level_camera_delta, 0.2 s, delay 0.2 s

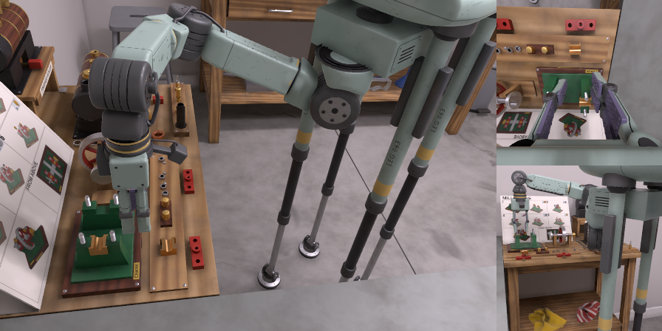R -143 533 478, -1 100 0, 19 0 -98, 42. Base. Camera 666, 6 65 76, 100 -9 0

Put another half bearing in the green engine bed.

R543554518500498498500 B500500500
